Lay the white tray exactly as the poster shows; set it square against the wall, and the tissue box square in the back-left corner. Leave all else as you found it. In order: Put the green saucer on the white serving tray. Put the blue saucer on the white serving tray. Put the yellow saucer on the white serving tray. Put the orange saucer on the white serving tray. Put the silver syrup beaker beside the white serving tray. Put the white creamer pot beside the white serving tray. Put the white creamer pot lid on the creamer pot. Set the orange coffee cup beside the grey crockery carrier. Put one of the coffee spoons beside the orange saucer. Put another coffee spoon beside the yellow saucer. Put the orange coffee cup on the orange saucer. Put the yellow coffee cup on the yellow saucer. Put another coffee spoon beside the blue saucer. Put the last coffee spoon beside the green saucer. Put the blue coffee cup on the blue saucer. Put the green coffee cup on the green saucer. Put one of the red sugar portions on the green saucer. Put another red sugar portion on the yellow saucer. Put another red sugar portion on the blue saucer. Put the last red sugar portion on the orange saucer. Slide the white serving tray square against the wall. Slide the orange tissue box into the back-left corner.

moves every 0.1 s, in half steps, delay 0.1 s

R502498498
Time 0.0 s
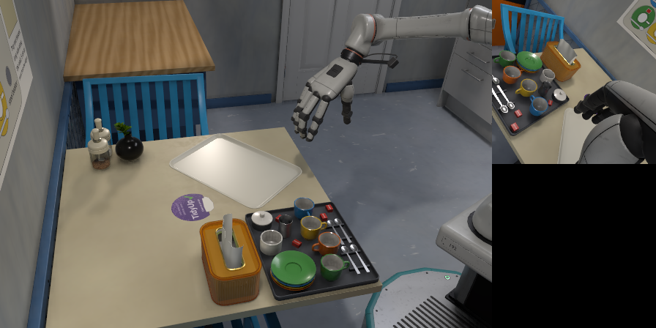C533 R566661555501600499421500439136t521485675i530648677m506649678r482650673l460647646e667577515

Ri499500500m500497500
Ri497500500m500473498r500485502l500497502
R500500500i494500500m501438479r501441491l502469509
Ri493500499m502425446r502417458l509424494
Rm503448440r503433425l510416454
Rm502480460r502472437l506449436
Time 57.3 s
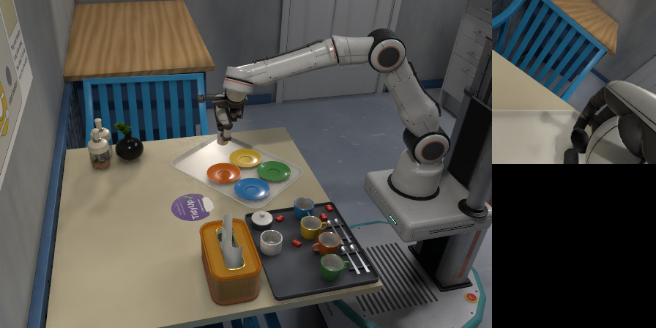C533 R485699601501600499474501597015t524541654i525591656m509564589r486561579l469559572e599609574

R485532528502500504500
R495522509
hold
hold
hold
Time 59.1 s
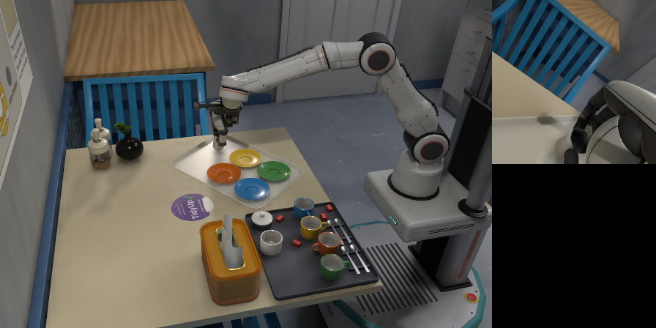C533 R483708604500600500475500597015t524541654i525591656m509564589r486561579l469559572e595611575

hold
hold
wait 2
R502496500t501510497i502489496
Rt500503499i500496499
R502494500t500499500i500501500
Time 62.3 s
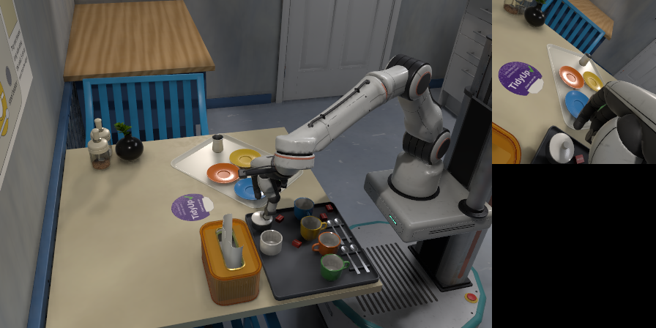C533 R520694496500600501474499597041t521524671i521609671m509562606r486557594l470555585e608615534

R527518431
R517520456
R506512483
R502504498
hold
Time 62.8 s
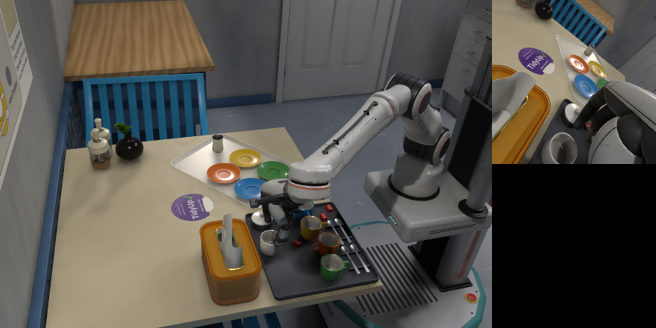C533 R525698482500600501474499597041t521524671i521609671m509562606r486557594l470555585e607620527

hold
R500498502
R500500502
R500514502
R498528504498500500500
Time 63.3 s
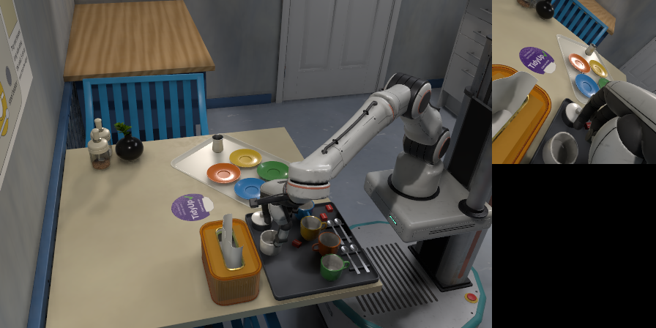C533 R525699482500600501474500597041t521524671i521609671m509562606r486557594l470555585e607620527

R498540504
R498540504
R500532502
R500522502
hold
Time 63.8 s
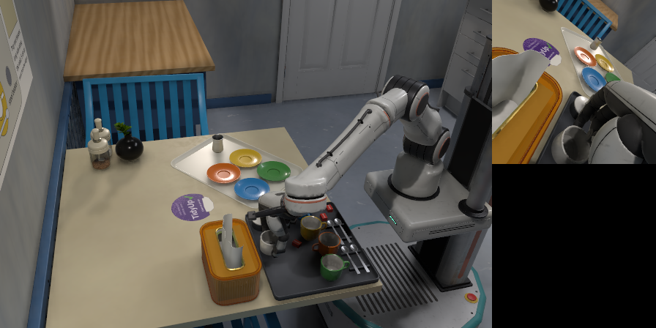C533 R524709482500600500474500597041t521524671i521609671m509562606r486557594l470555585e605622527

R502502502
hold
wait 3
R500496504
hold
hold
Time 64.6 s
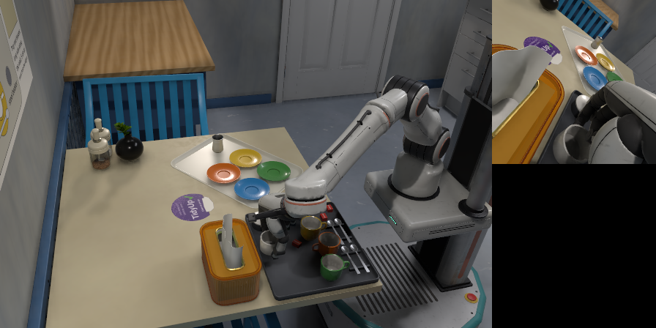C533 R524709482500600500474500597041t521524671i521609671m509562606r486557594l470555585e606621527

hold
Rt500501497i500497495
Rt501505490i501495491
Ri501496491
Rt501504491i502496491
Rt500503501i500497500m500500499
Rt500511502i501489501m500500496r500500497l500501497
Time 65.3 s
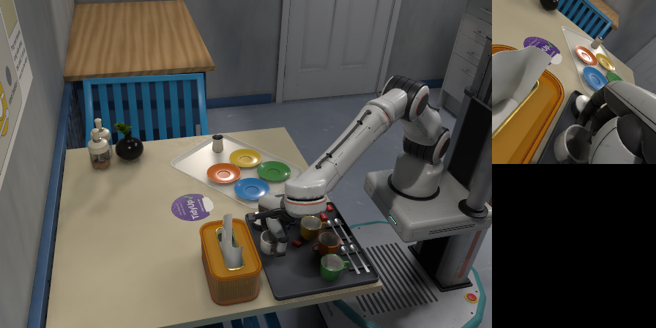C533 R524709482500600500474500597033t522529660i523603659m509562606r486557594l470555585e605621527

Rt501521499i502481498m500499495r500500496l501500496
Rt502524495i503479494m500500495r500500496l501501496
R502496504t503523492i504479491m500500495r500500496l501501496
R501472508t503523491m500500496r500500496
R496444515m500500496r500501496l500501497
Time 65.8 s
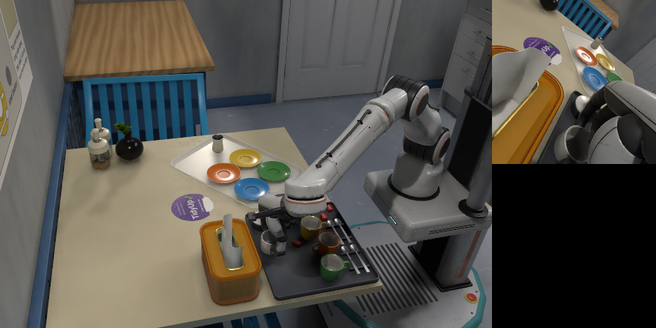C533 R524708483501600500474500597029t522531663i523601662m509562598r486557588l470557579e606621527

R482428534t501523492m500500496r499501496l500501497
R468434556m500500496r499501496l500501497
R456454577m500500496r499501496l500501497
R450474590
R446488596t503522493m500501497r500502498l500501498
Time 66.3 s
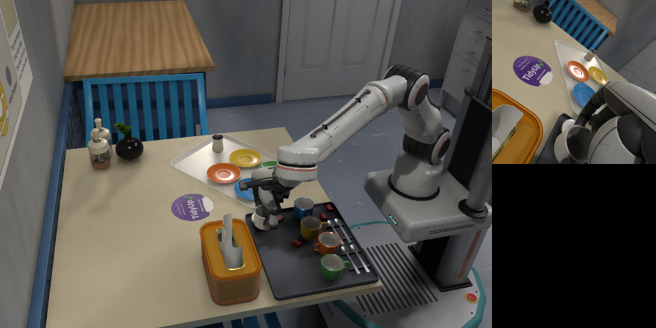C533 R518694493500600499474501597029t521531662i523601661m509562592r486558582l469558574e606616534

R446494598
R446496596
R442496599m500501500r500502499
R442498599
R444498599502500504500
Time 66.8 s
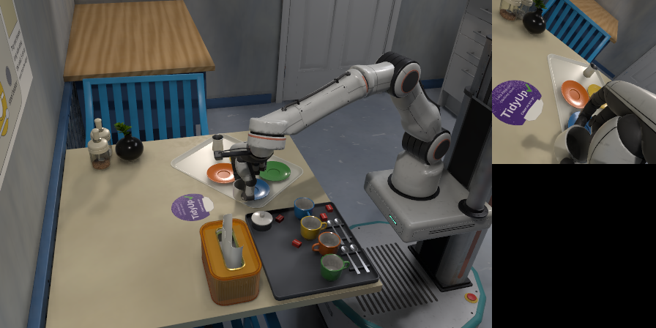C533 R501693522501600499474501597030t522531662i523601661m509563589r486561580l469559573e601613547

R444498599
R444496599
R446498596
R444498599
R444500597
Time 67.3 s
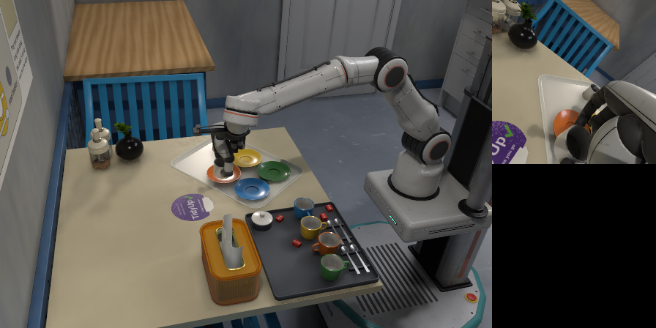C533 R486693548501600499474501597030t522531662i523601661m509564589r486561580l469559572e595615556

R442502597
R446510594
R446516594
R451528586
R458536573
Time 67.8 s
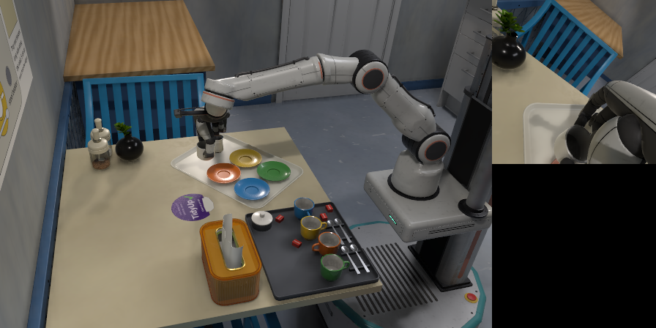C533 R471696574501600499474501597030t522531662i523601661m509564589r486561580l469559572e585622564

R473542547
R488538519
R498522502
hold
hold
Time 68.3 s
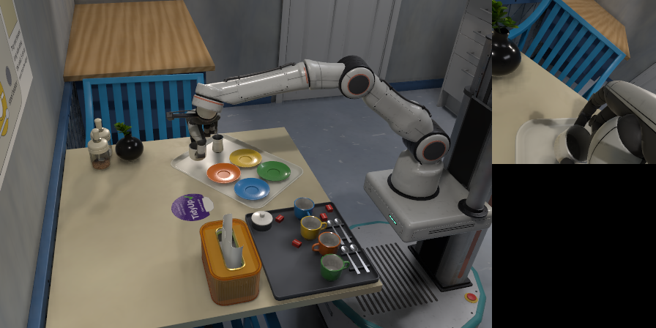C533 R466705583500600499474501597030t522531662i523601661m509564589r486562580l469559572e581625566

hold
Rt503522494
hold
hold
R502500498
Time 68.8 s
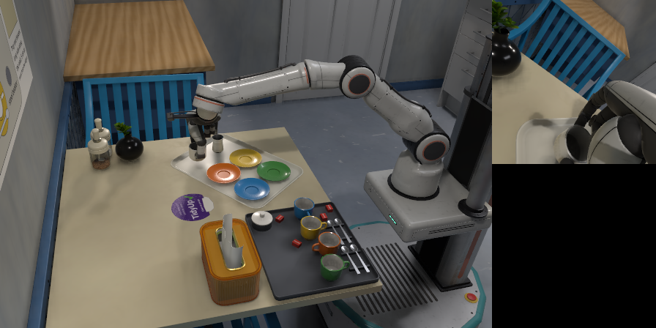C533 R466705583500600500474500597031t523530662i523601661m509564589r486562580l469559572e581625566

hold
R502498500
hold
hold
R504508502
R504518504502500500500
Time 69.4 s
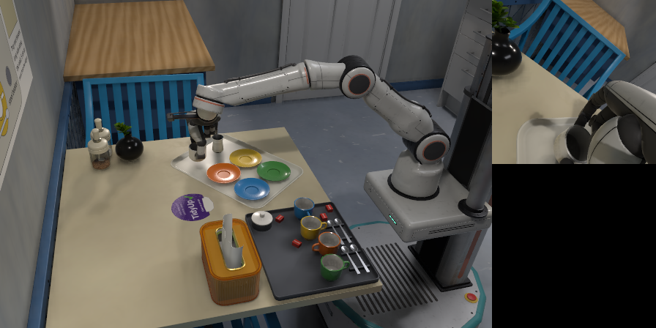C533 R466705583500600500474500597031t523530662i523601661m509564589r486561580l469559572e581625566

R504518504
R502512500
R502504500
hold
hold
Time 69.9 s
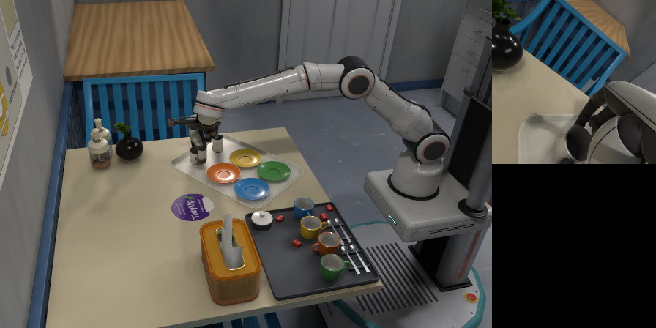C533 R466709583500600501474499597031t523530662i523601661m509564589r486562580l469559572e581626566

hold
Rt502518495i502485495
Rt501506499i501495499
Rt500499501i500500501
Rt498499503i499501503
Rt497500503i499501504
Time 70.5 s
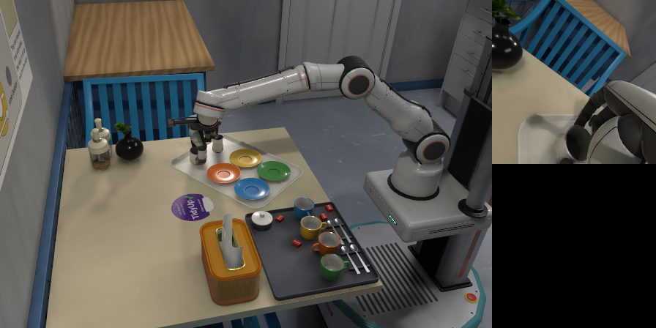C533 R466709583500600501474499597033t523529663i523603663m509564589r486562580l469559572e581626566

Rt498499505i500501505
Rt499496508i501500506
Rt500497506i500502506
Rt502498502m500499503r500499502l500499502
Rt501499500i499503501m500499508r500497505l501497504
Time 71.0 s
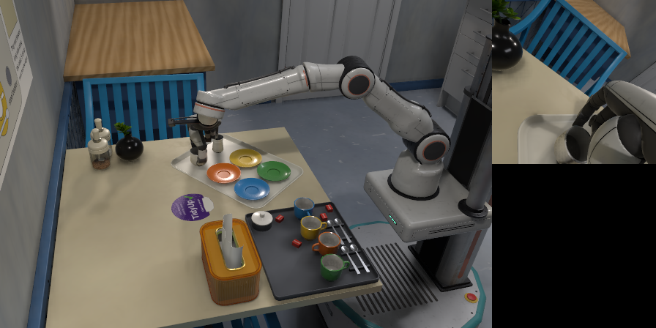C533 R466709583500600501474499597039t521525672i523606672m509564589r486561580l469559572e581626566

R502494500t500499499m500499508r500497509l501497507
R502478500i499502499m500500509r500499506l501499504
R502458500m500499508r500500505l500500502
R502448502i500501500l500500502
R502454502i500501500m500500503r499500503
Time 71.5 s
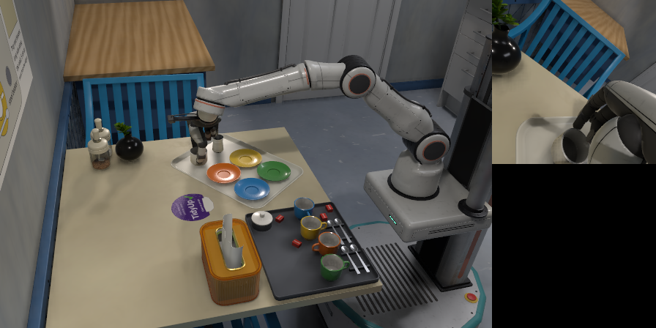C533 R466703583500600501474499597040t521524671i521609671m509562603r486558589l469556579e582624566

R502472500r499500503l501500502
Rm500500501l501500502
Rr500499502l501500502
R500498502l500500502
Rl500500502
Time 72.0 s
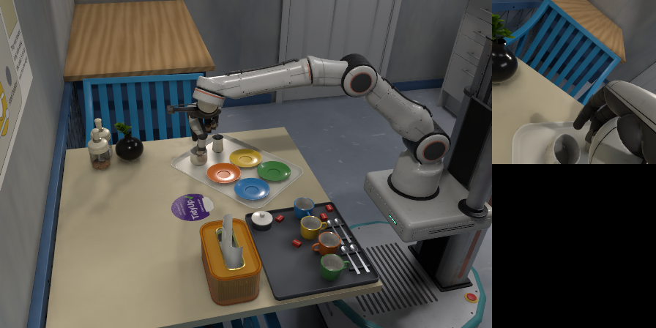C533 R466699583500600501474499597040t521524671i521609672m509562605r485558593l470556583e582624566

R504498500t500501497i500497495
R513496487500498500500t501506488i502492485
R525492469500496500500t502511484i502489486
R542494443500490500500t502510488i502490492
R556496421500486500500t502509495i501490499
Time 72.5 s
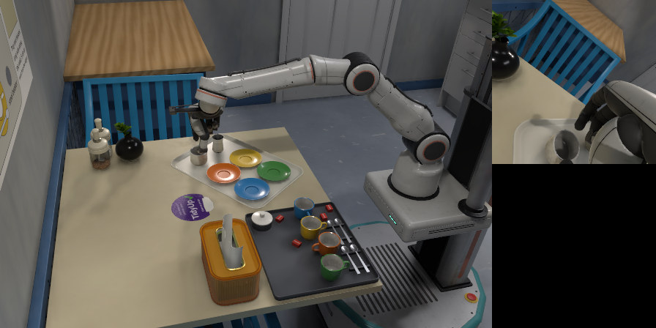C533 R469698578500600501472499596026t523533657i523599657m509562605r486557594l469556584e587619564

R565498410500486500500t501506499i501488500
R567498410498486498500i501495500
R567498410498486498500t500503500i501495500
R567498410500486498500t500508500
R567498410500484498500t500500499i500496499
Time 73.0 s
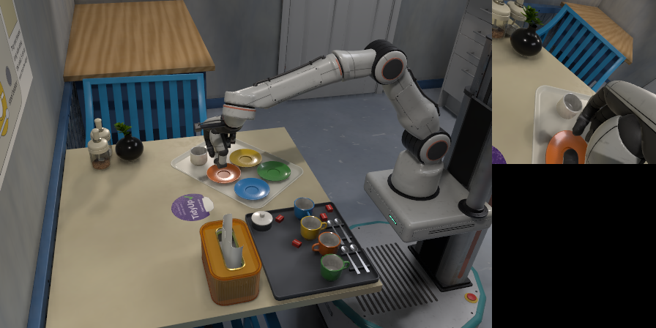C533 R486698554499600500459499591011t524542655i525587657m509562605r486557594l469556584e602609558

R565498412498484498500t501506497i501490496m500500497r500500497l501500498
R565498412498486498500t500502500i500499500m500501500r500499500l501500500
R565500412498486498500t500503501m500500501r500500501
R565502410498484498500t500503499i500499499m500500501r501500500l501500500
R565502410498484498500t500501500i500501500m500500501r500500501l500500501
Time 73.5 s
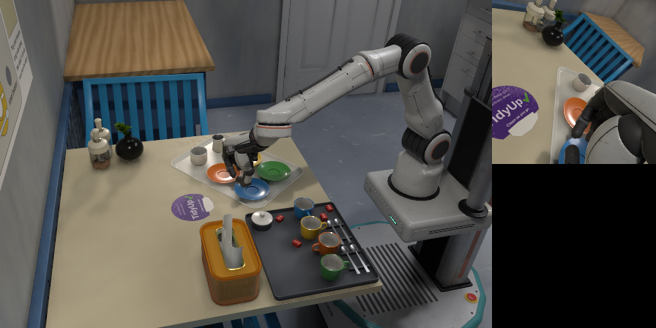C533 R504698530499600500446499584004t524547654i526584656m509562605r486557593l470556584e614603554

R563506413498486498500
R559508419498486498500
R546512441500490498500t500500501
R530514462498494498500
R514510482
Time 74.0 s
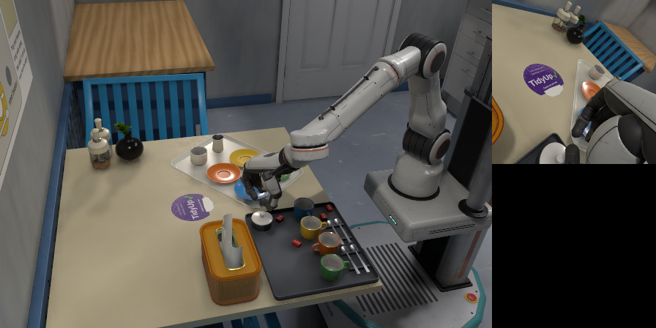C533 R518700510499600501437499578004t524548654i526584656m509562606r486557594l470556585e619602550

R504502496498498498500
hold
hold
hold
hold
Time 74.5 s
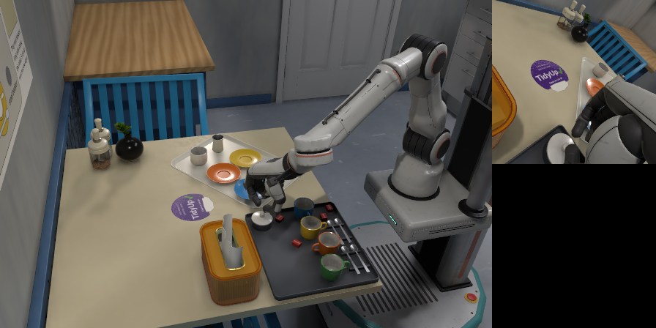C533 R519702507500600500436500577003t525548655i526584656m509562606r486557594l470556585e619602549

R500498504
hold
hold
hold
R504514502
R504528502
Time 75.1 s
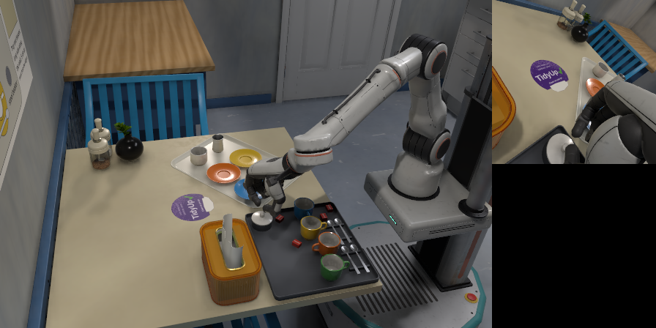C533 R519703508500600500436500577003t525548655i526584656m509562606r486557594l470556585e619602549

R504532502
R502524502
R502512502
hold
hold
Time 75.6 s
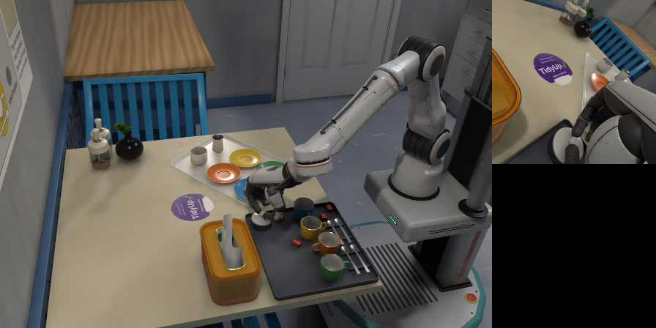C533 R520708508500600500436500577003t525548655i526584656m509562606r486557594l470556585e618603548

Rt500503500i500498500
Rt500505500i500496501
Rt500505500i500495500
Rt500500499i500499499
Rt500502498i500498498m500500498r500500498l501500498
Rt501505497i501496497m500499495r500500496l501500496
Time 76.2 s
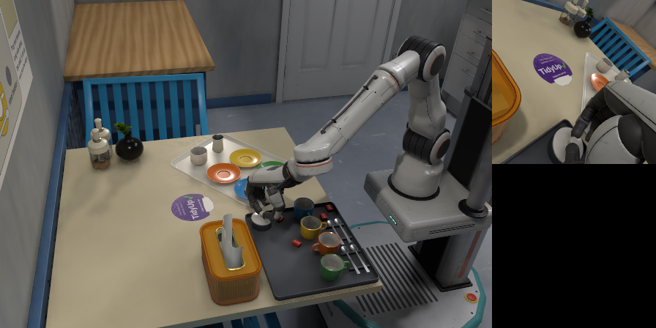C533 R520708508500600500436500577001t524550655i526583657m509562605r486557594l470556585e618603548

R500494502i501495497r500500496
R497472506500498500500t501506498i501494498m500500495r500500496l501501496
R492448515500494500500m500500495r500500496l501501496
R478440537500486500500i501495498m500500496r500501496
R462446557500476500500m500500496r500501496l500501497
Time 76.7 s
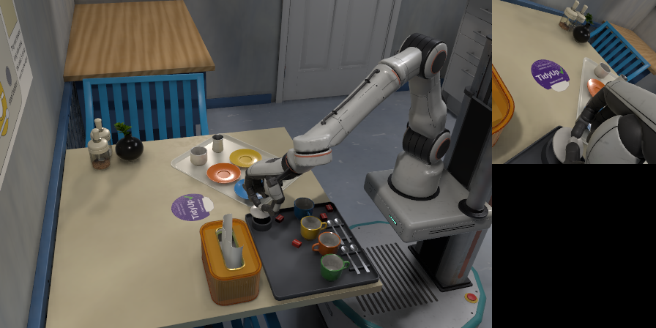C533 R517700511500600500432500573000t525551655i526582657m509561597r486557587l470557578e620601552

R450458576500468500500m500500496r500501496l500501497
R443470583500462502500m500500496r500501496l500501497
R439478587500460502500m500501496r500501496l500501497
R439486587500460502500
R439492589500460504500m500502498r499502498l500501498
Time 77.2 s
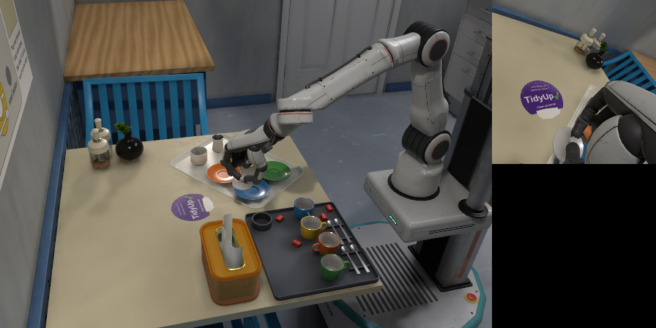C533 R502693532502600500411501545000t525551655i526582656m509562590r486558581l469559573e623598563

R439494589500460504500
R441496585500462502500
R441498585500462502500r500502499
R444498581498466504500
R448496576498468504500
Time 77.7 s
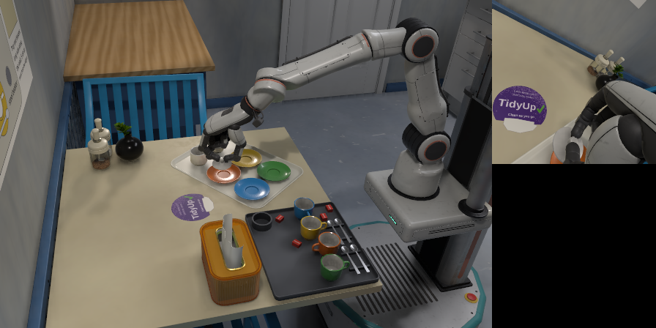C533 R486692555501600500401501511000t525551655i526582656m509564589r486561579l469559572e617599571

R450496572500468504500
R449498570500468502500
R449498570498468502500
R448498576498466502500
R448500576498466502500
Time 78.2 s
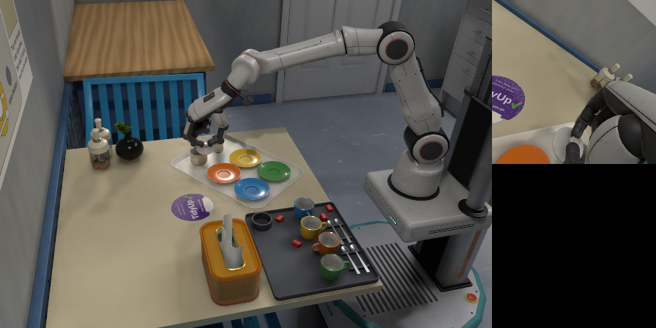C533 R473692572501600501401501483000t525551655i526582656m509564589r486561579l469559572e607604576

R456504561498474502500
R474506537498484502500
R490502515500492502500
R498500504
hold
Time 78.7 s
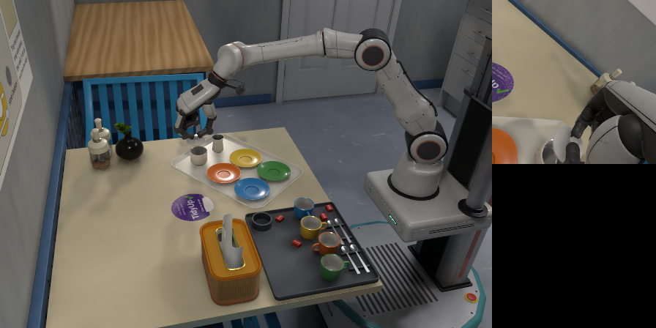C533 R465693584500600500406500466000t525551655i526582656m509564589r486561579l469559572e596612584

hold
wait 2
R502498498
hold
R502498498
hold
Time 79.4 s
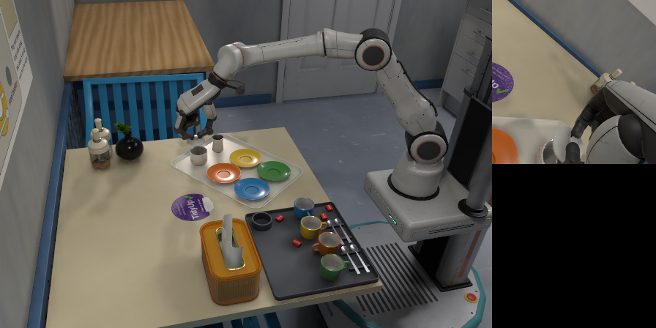C533 R465693583500600500406500466000t525551655i526582656m509564589r486561579l469559572e596611584

hold
hold
R508510501
R513524505
R513534505
R508534501
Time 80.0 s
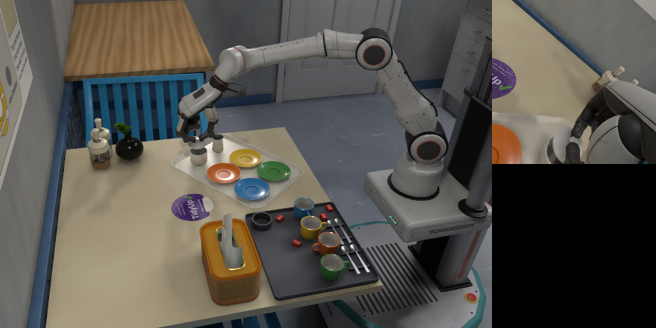C533 R467698584500600500406500466000t525551655i526582656m509564589r486561579l469559572e596611584

R504528500
R502516500
R502506500
hold
hold
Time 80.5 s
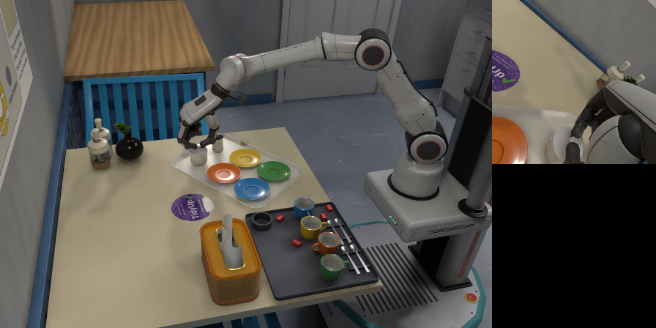C533 R467702584500600500406500466000t525551655i526582656m509564589r486561579l469559572e596612584

Rt501504498i501496498
Rt500501499i500499499
R502496500t500499500i500501500
R502492500t500499500i500501500
R509482493498498498500t500498500i500502500
R520472482t500498500i500502500
R542472457500494500500t500494500i499506500m500499504r500499502l500499502
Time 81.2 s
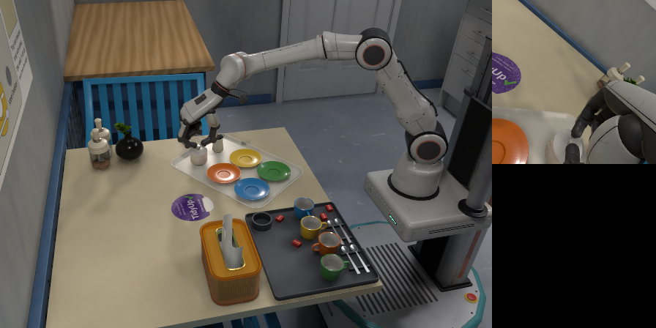C533 R469699582500600499406500465004t524549655i526584657m509564589r486561579l469559572e598610583

R561480433500490500500t499490500i498510500m500499508r500495505l501496504
R574488419500488500500t499485502i498514500m500500508r500497508l500499506
R578492419500488500500t496484508i497516508m500500509r500499505l501499504
R578494419500488498500t495485515i498512513m500499507r500500503l501499508
R579496417500488498500t498493512m500499506r500500503
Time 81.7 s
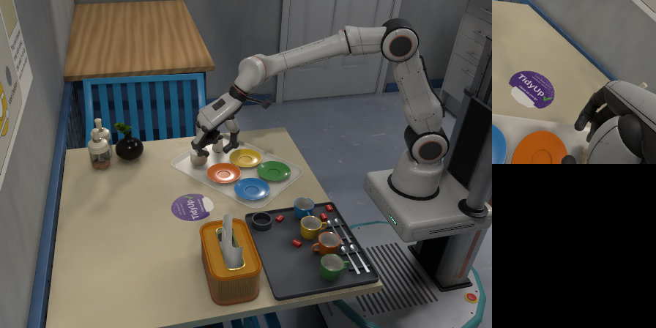C533 R487696562499600500410499456035t521528664i522606665m509562602r486557587l469556580e614600577

R577496417500488498500t499498506i499504506
R579498415500486498500t500499502r500500503
R577498417498486498500r500500503
R578498419498488498500t501500499r500500503
R578498419498488498500t501499500r500500503
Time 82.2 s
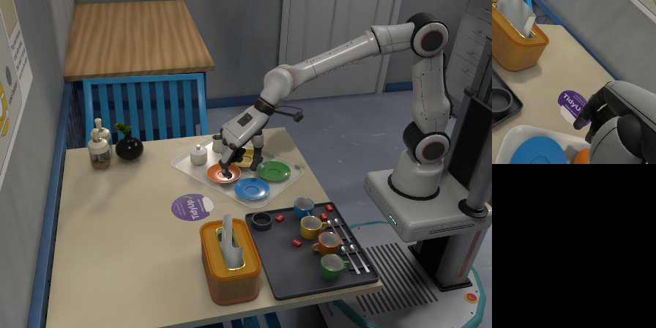C533 R508696539499600500416499446040t520524670i521610671m509562605r486557592l470556584e630595573

R576498419498488498500t501499500
R576498419500488496500
R577498417500486498500
R577498417498486498500
R578498419498488498500
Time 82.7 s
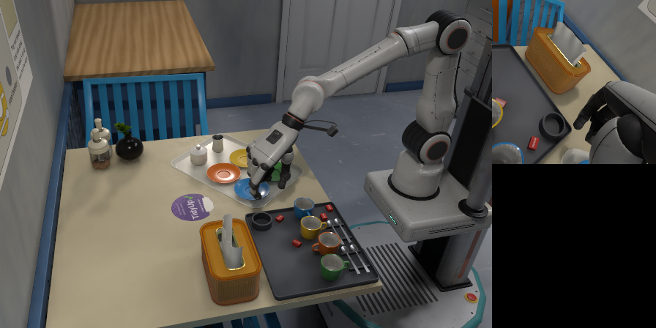C533 R529696517499600501423500436041t521524670i521610671m509562605r486557594l470556584e643593573

R577498417498488498500
R578498419498488498500
R576496419498488498500
R576498419498488498500
R575498417498488498500
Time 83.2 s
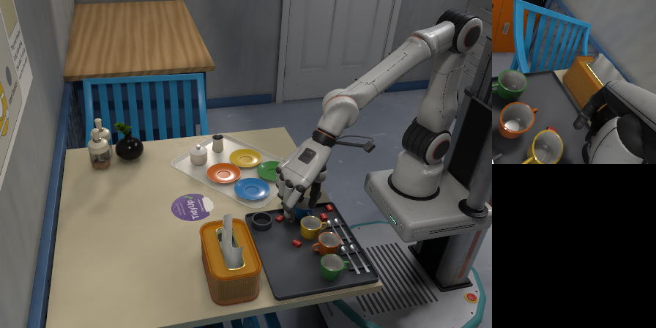C533 R549695494499600501430500428041t521524670i521610671m509562605r486557594l470556584e649593575

R572498424498488498500
R556496440498490498500
R538498460498494496500
R518498480
hold
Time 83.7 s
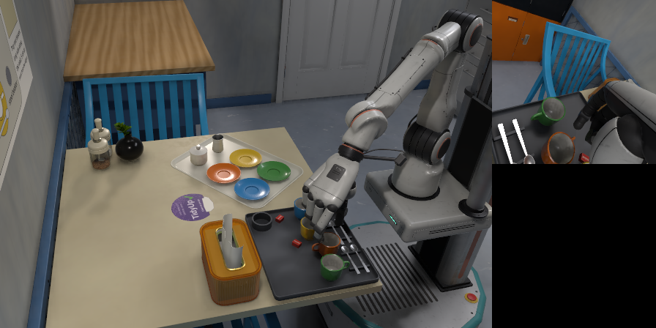C533 R562695480500600501435501424041t521524670i521610671m509562605r486557594l470556584e650593575

R500498500
hold
R500502502
R500516502
R498534502500498502500
